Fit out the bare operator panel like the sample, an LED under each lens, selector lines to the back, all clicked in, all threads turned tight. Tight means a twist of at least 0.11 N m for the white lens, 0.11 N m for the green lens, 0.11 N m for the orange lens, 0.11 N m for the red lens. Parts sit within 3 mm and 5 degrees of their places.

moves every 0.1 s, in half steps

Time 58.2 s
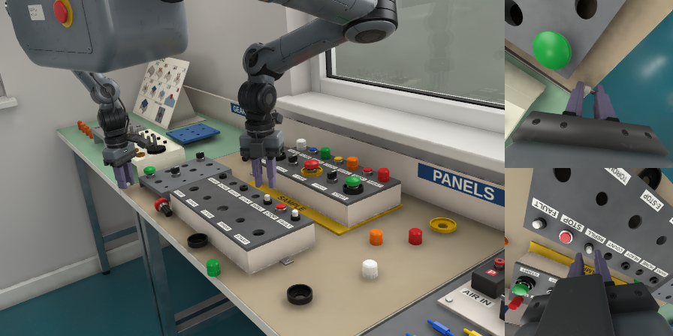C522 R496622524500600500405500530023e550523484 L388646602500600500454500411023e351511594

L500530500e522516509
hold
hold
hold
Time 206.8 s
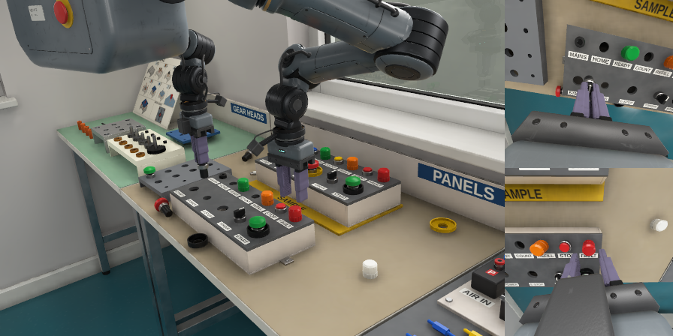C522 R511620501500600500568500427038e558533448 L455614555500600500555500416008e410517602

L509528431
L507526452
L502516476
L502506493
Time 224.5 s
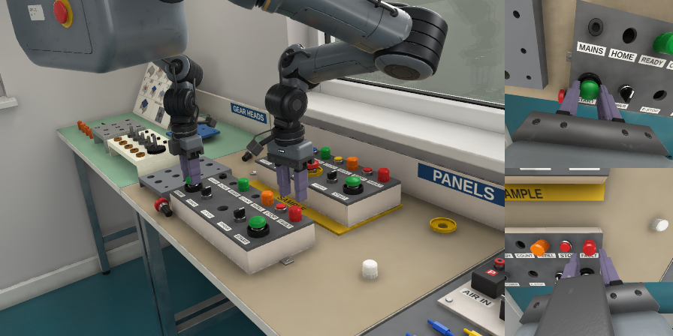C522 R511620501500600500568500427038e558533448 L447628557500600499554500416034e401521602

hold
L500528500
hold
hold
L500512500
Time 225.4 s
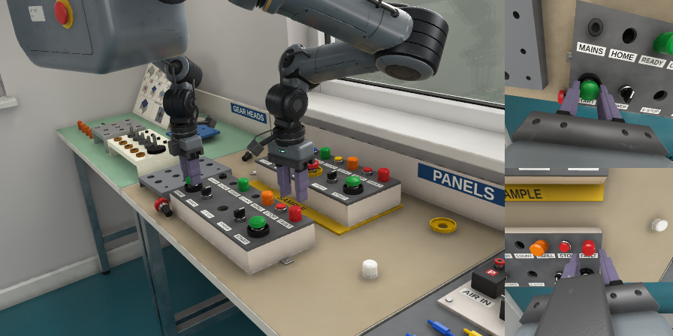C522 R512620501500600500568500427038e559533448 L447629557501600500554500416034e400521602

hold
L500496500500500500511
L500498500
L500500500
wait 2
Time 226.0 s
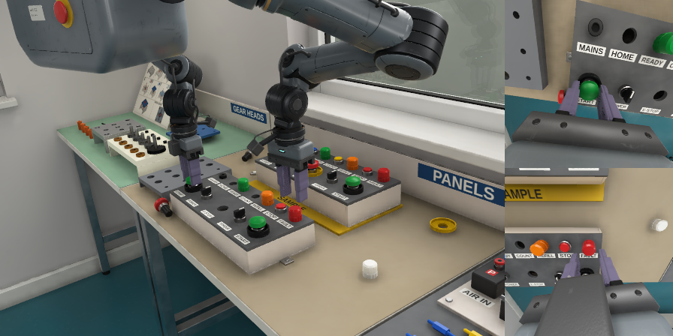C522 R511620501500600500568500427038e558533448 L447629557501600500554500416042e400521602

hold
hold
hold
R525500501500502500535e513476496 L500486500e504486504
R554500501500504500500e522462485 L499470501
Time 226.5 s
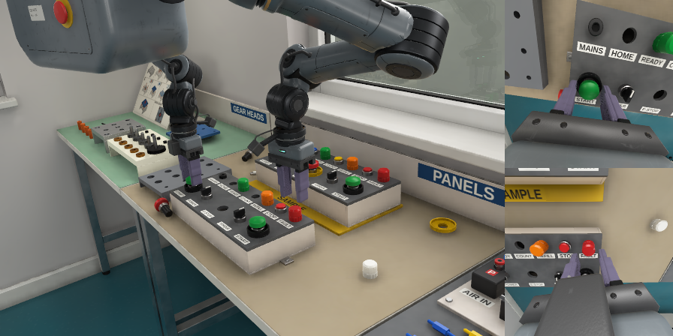C522 R513620501500600500568500427038e560531448 L446628557500600500554500416045e401520603

R582498505500506500500e519466468 L500458506
R593500502499506501500e516470459 L491456508
R605500502500506500500 L483470514
R609498504500506500500 L480486517
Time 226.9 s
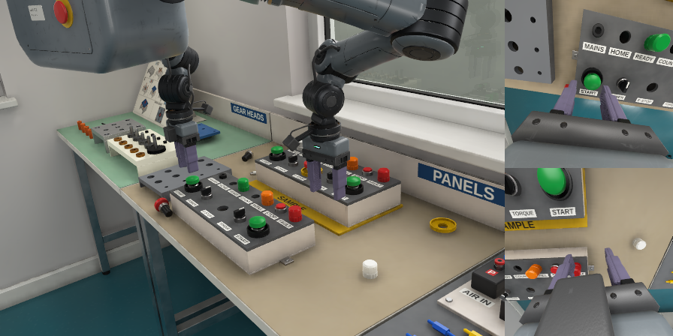C522 R533620501500600500565500424066e563524440 L445619559501600500554500416045e397515605

R609498504500508500500 L487496512
R609500504500508500500
R609500501500506500500
R610500502501506499500
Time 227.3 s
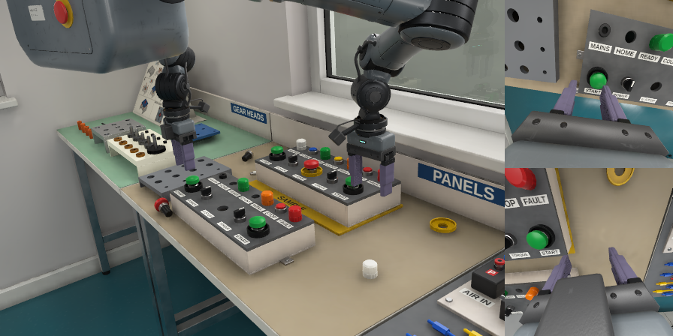C522 R558620502500600500560500420073e565520436 L443619560501600500554500416045e395514605

R609500504501508499500
R607502502500508500500e505486517
R606504504500506500500e502494526
R602506505501506499500
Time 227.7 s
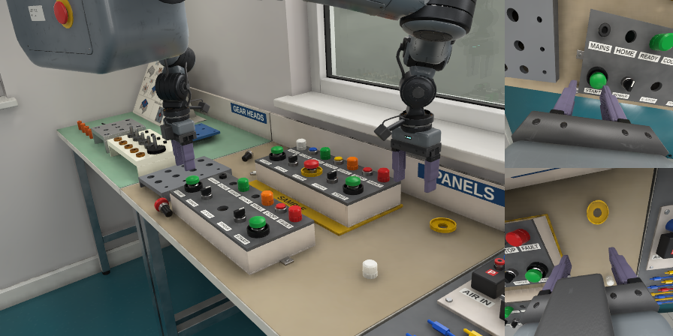C522 R582620503500600500556500417073e566518440 L443619560501600500554500416045e395514605

R582508502500506500500
R561508500499504499500
R534504501
hold
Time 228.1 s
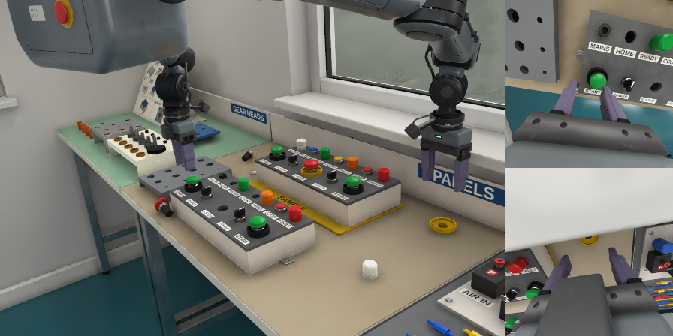C522 R595621503500600500554500416073e565519446 L443619560501600500554500416045e395514605

hold
hold
hold
R497508500
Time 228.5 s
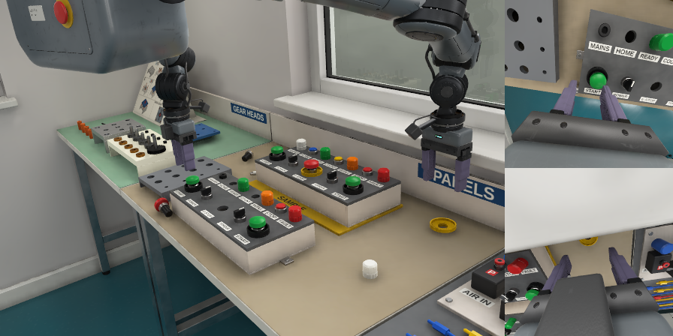C522 R595621503500600500554500416073e565519446 L443619560501600500554500416045e395514605

R494518500
R496538501
R499556501
R499564499
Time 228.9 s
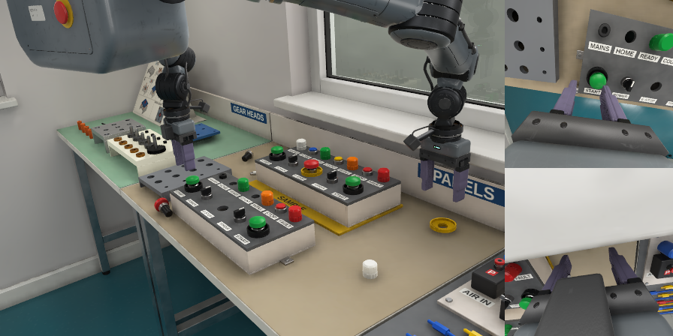C522 R595628503500600500554500416073e563523448 L443619560501600500554500416045e395514605

R500562500
R500558500
R500554500
R501546499
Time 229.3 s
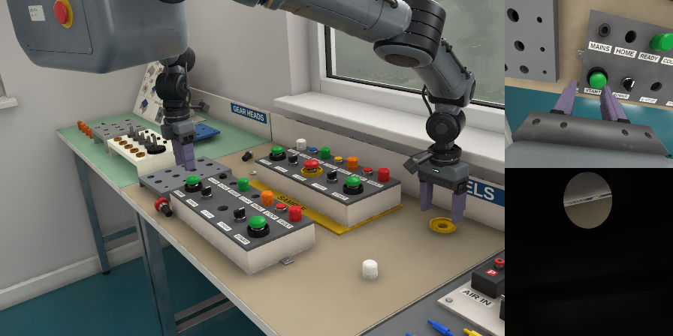C522 R595642503500600500554500416073e559530455 L443619560500600500554500416045e395514605

R500538500500500500460
R501526501500500500460
R500514500500500500460
hold
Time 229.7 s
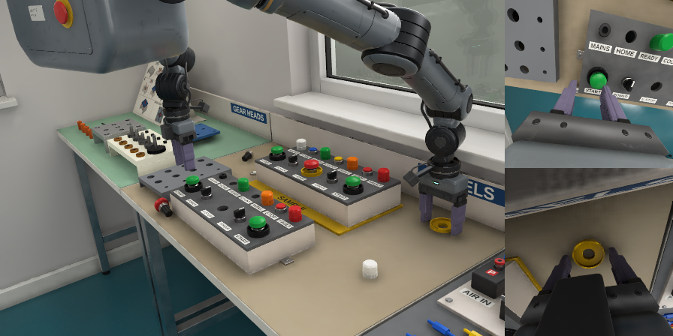C522 R595649503500600500554500416071e556534460 L443619560500600500554500416045e395514605

R500500500501500499460
R500500500500500500460
R500500500500500500490
R500500503500500500490
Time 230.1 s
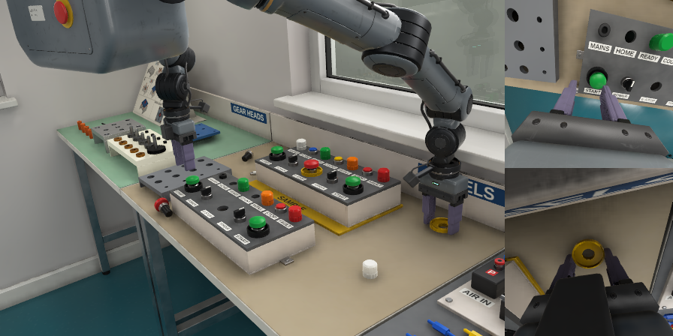C522 R595649503500600500554500416056e556534459 L443619560501600500554500416045e395514605

R500500500500500500490
hold
hold
R500476500 L476504495500500500532
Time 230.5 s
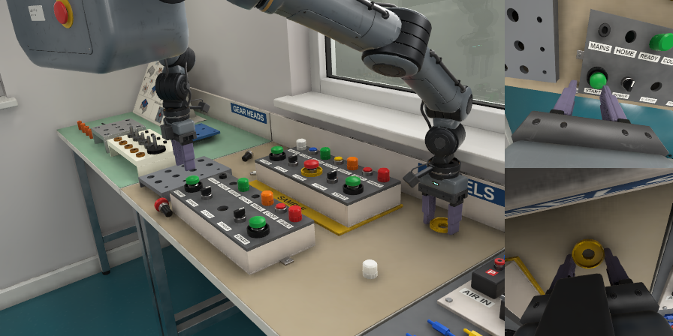C522 R595649503500600500554500416056e556534459 L443619560501600500554500416045e395514605

R500452500 L449510490
R501438499e528458462 L431530483
R499434499 L427546484500502500500
R501430499 L441552487
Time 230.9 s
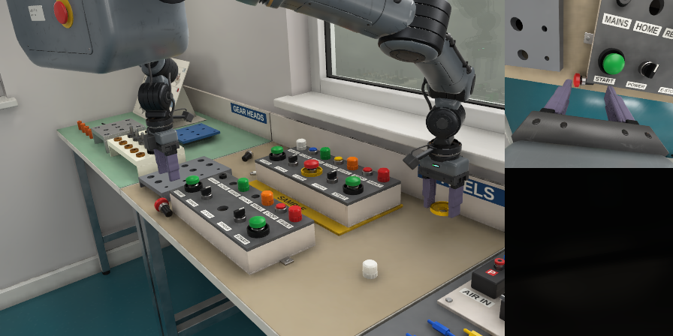C522 R595638503500600500554500416056e562526451 L432623558500600500554500416062e384517603

R494430500 L462546492
R469430505500492500500 L483528497
R438436510500484500500
R413452514499480501500
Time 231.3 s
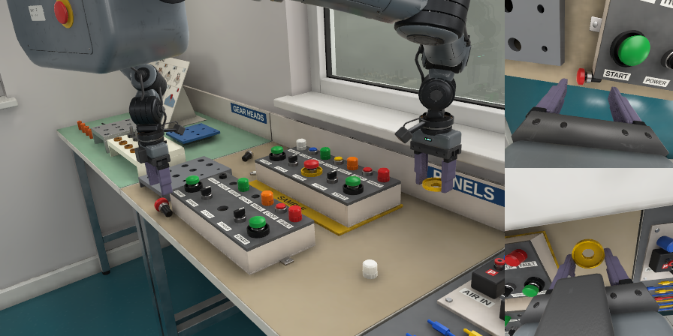C522 R588621504501600500559500419056e565519442 L425631556500600500553500415077e379520602

R401468515499480501500e505488485
R395480515500480500500e502494493
R395484515501480501500
R396488516500480503500
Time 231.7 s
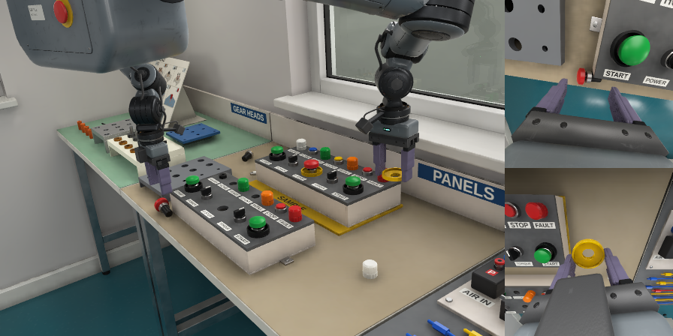C522 R565615507501600501570500429056e565518440 L425631556500600500553500415077e379519602

R395492515499480501500
R394494516500480500500e496508531
R394498516500480500500e499498542
R396500516500480500500e495502552
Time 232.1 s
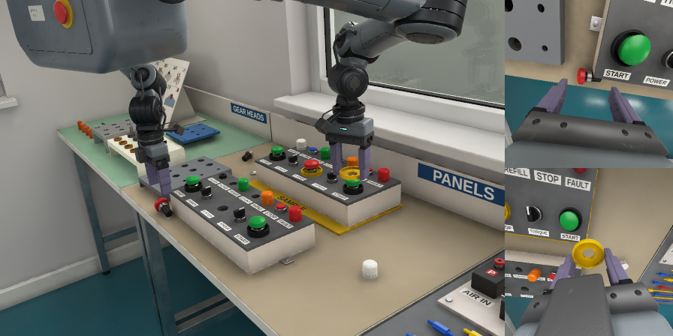C522 R542614511501600500580500441056e565519446 L425631556500600500553500415077e379520602

R396500516500480500500e490502559
R395504515500480503500e486500569
R396506516500480503500e480506572
R395510515500480500500e474508580
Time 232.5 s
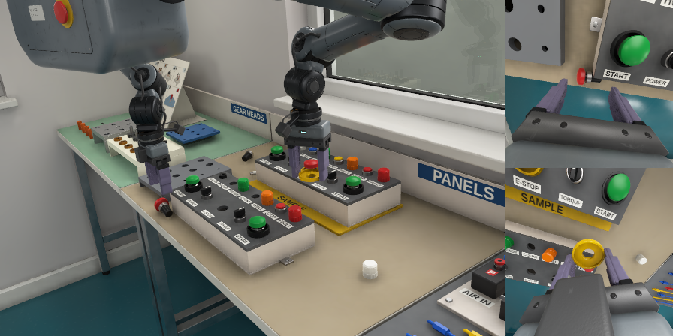C522 R519615514500600500589500454056e562520461 L425631556500600500553500415077e380519602

R395512515500480500500e467510584
R396514516500482500500e457522580
R395516515499482501500e449532574
R396522513500480500500e442530575
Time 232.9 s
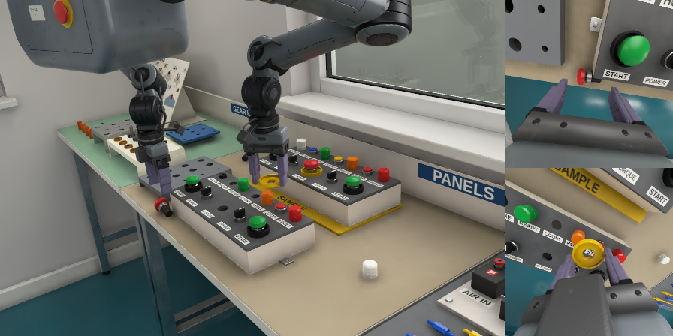C522 R496618517500600500594500467056e553525478 L425631556500600500553500415077e380519602

R399528513500480500500e437514582
R403534515501480501500e433514575
R412536515501482501500e432526556
R429538510500486500500
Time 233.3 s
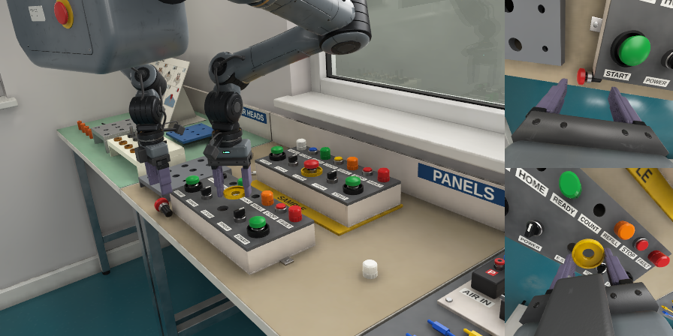C522 R475625520500600500598500481056e538529494 L425631556500600500553500415077e379520602

R450534506500488500500
R476520504 L500500500
hold
hold
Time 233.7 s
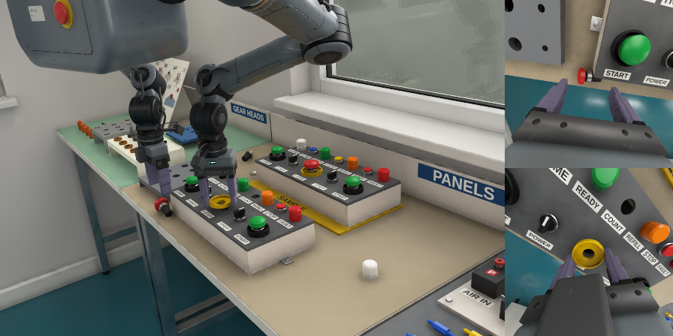C522 R468630521500600500599500487056e532533497 L425631556500600500553500415077e379520602

hold
hold
R501506501497500500500
R504512502
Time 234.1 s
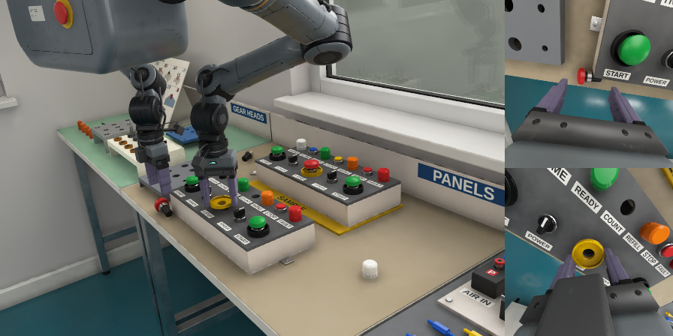C522 R468631522500600499599500486056e532533497 L425631556500600500553500415077e379520602

R503514500
R501514499
R500512500
R500510500
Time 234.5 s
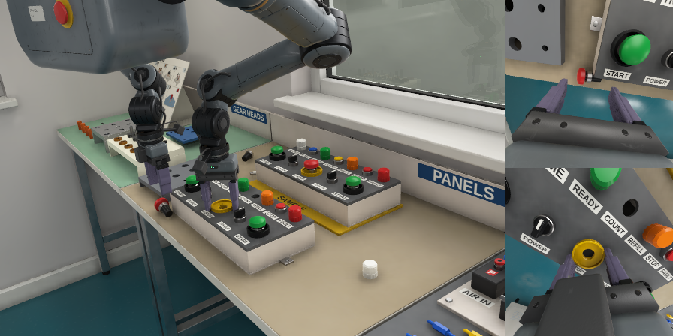C522 R469634521500600499599500487056e531535496 L424631556500600500553500415077e379520602

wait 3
R500502500500500500511
R500500500
hold
hold
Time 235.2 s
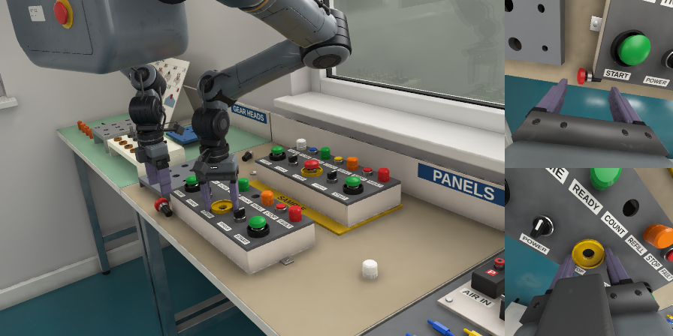C522 R469634521500600499599500486057e531535496 L425631556500600500553500415077e379520602

hold
hold
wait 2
R500494500 L497508497
R500488500 L494516494501498501500
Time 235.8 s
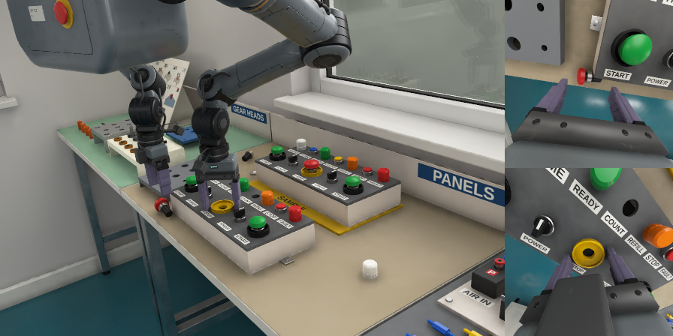C522 R468633521500600499599500487067e531535496 L424632556500600500553500415077e379520602

R500482500 L494534494
R501476501 L499548499e516522493
R500468500 L500552500e516522493
R500466500 L501550501e514524492
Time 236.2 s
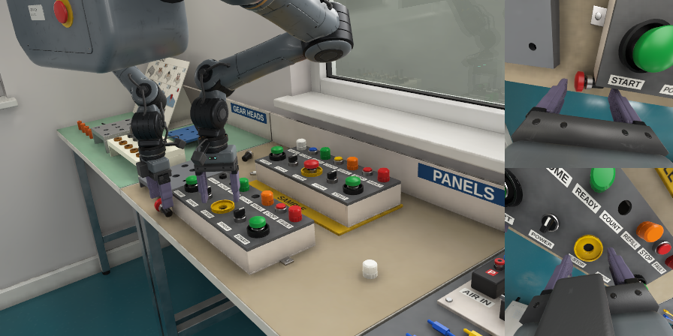C522 R469627522500600499599500487067e532532497 L424642556500600501554501416077e382525600

R501468499 L499544499
R500472500 L500536500499500499460
R500478500e501478513 L500524500499500499460
R500486500e500476514 L500512500500500500460
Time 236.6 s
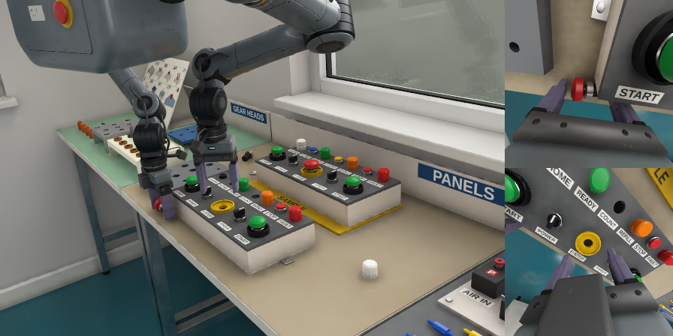C522 R469621522500600499599500486067e533528499 L424649556500600500554500416077e384529599

R500494500e500486508
hold
L500500500500500500460
L500500500500500500490
L500500500500500500490
L500500500500500500490
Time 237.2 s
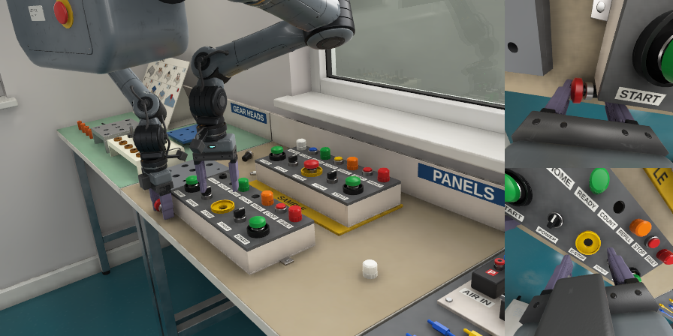C522 R469621522500600499599500487067e533526500 L424650555500600500554500416061e385529599

hold
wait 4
L500498503500516500500e494500500
L500496506500532500500e490500498
L500496506500536500500
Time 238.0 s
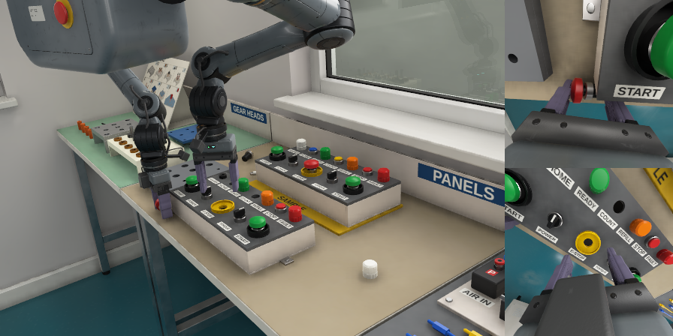C522 R469621521500600499599500487067e533526500 L424649556500600500543500410061e383529599

L501496504500536500500
L503496506500536500500e496496501
L500496506500536500500e486502497
L497498506500536500500
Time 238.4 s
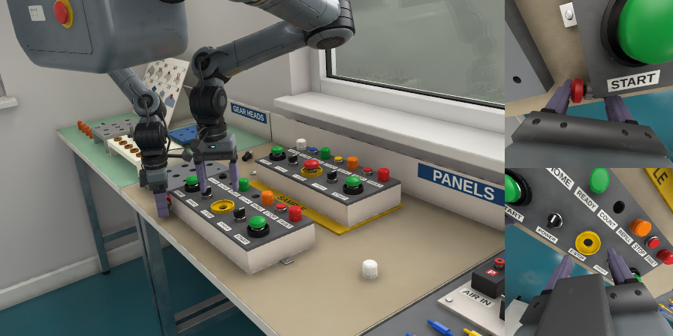C522 R469621522500600499599500486067e533526500 L424649557500600500513500401061e382529599

L500498506500536500500
L504500507500536500500
L500500506500536500500e499500499
L500500506500536500500e489502497
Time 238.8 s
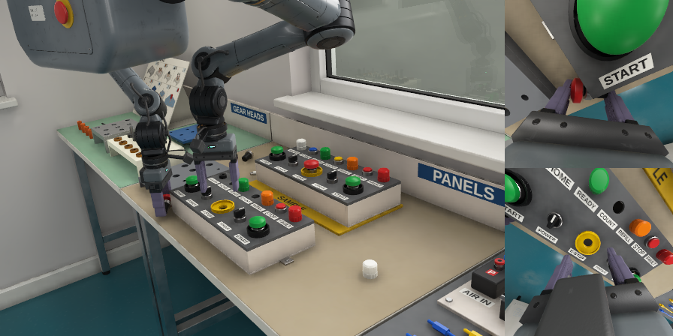C522 R469621522500600499599500487067e533526500 L424648559500600500486500401061e383528599

L500500506500536500500
L500500506500536500500
L501500507500536500500
L500500506500536500500e497500500
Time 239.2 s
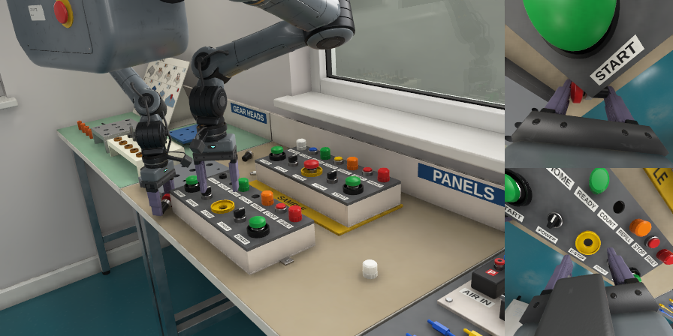C522 R469621522500600499599500486067e533526500 L424649560500600500459500409061e383527600

L501502504500536500500e490506496
L498504504500536500500
L501504507500536500511
L501504507500536500500
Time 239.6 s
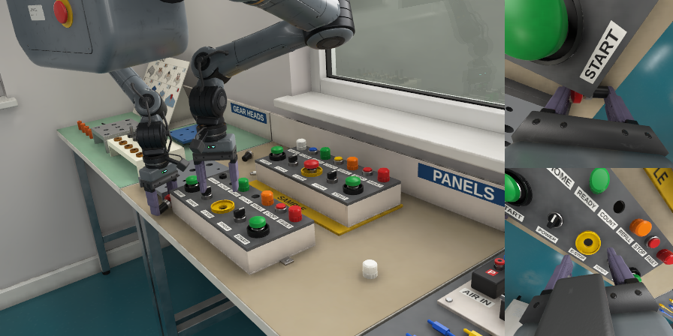C522 R469621522500600499599500487067e533526500 L424649561500600500438500422061e383527599

L500504506500532500500
L500502503500520500500
hold
hold
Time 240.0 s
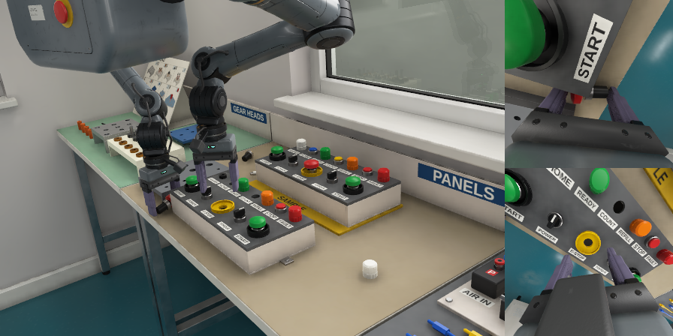C522 R469621522500600499599500487067e533526500 L424650562500600500426500433072e384527600

hold
hold
hold
hold
hold
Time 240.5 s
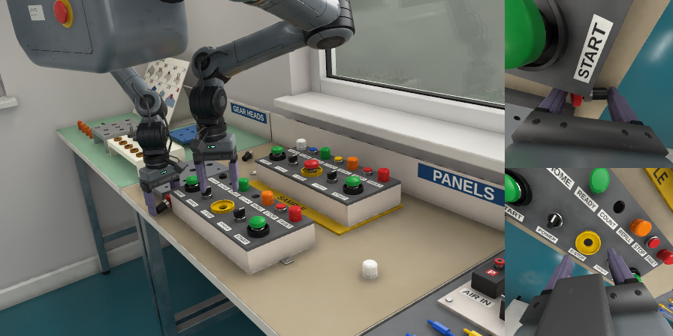C522 R469621522500600499599500487067e533526500 L424650562500600500426500432072e384527600

L500476500
L500452500500500500462
L500442503500494500500
L500444500500484500500
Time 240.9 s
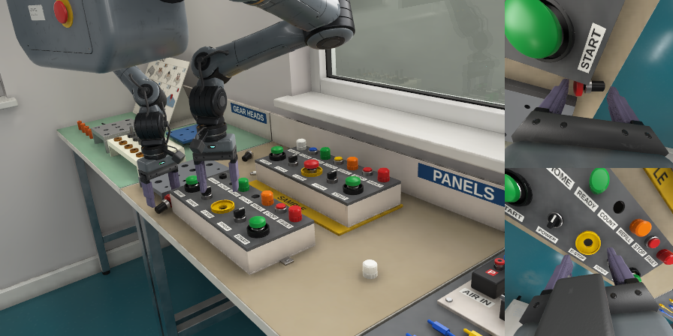C522 R469621522500600499599500487067e533526500 L424641562500600500427500431072e381522601

L499452496500474500500
L495460491500466500500
L488472481500464500500
L484482477500458500500
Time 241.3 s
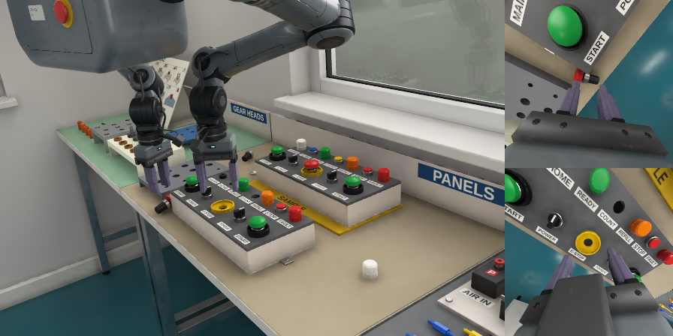C522 R469621522500600499599500487067e533526500 L423632560500600500446500416034e376519601

L489492483499434501500
L499498496500408500500e493508496
L500500500500396500500
L500500500500392500500
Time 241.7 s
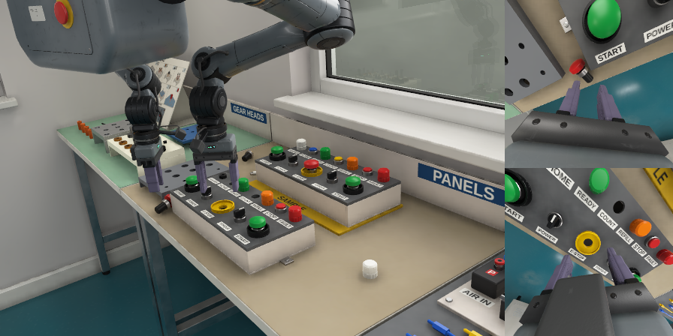C522 R469621522500600499599500487067e533526500 L422631558500600500505500400034e373520600

L499500499500392500500
L500500500500400500500
L501500501500438500500
hold
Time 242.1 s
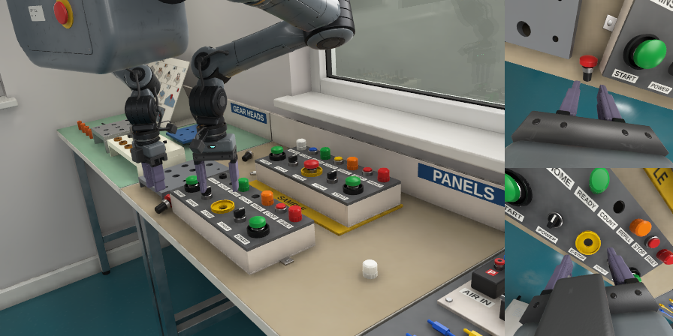C522 R469621522500600499599500487067e533526500 L421631558500600500567500425034e370522599

L500500500500498500500
hold
hold
hold
L499508501500492500500
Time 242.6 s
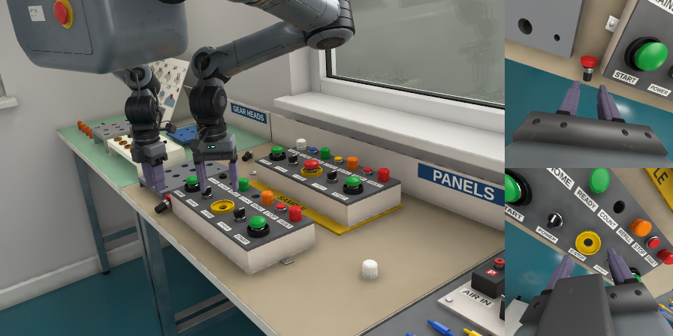C522 R469621522500600499599500487067e533526500 L421631558500600500567500426034e370522599

L496516504500486500500
L497534503e510510499
L500548503e518518496
L501552501500500500500
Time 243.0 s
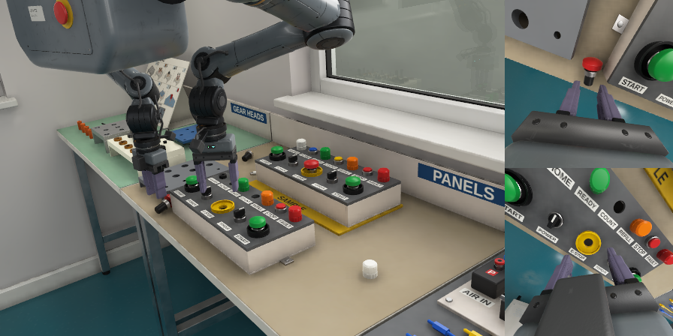C522 R469621522500600499599500487067e533526500 L421638558500600500572500430034e372525598

L499550499
L499544499
L500536500500500500466
L500524500
